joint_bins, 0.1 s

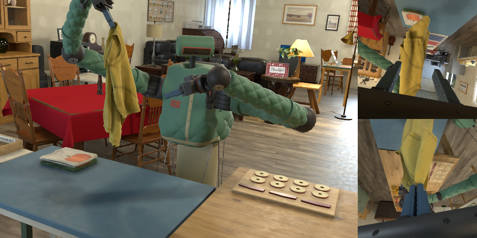R joints 113 27 -62 74 123 -106 -43, 751 -60 708, -6 51 -86, -94 -32 -12, 2. L joints 92 58 -69 95 146 -73 -55, 769 242 464, -8 -90 -42, 100 -9 0, 60. Torso joints 593. Base. Camera 2071 892 746, -87 -41 -25, -44 90 6

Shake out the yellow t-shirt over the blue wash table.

128 129 127 129 129 128 119 0 128 128 128 128 128 128 128 140 129 128 128 128
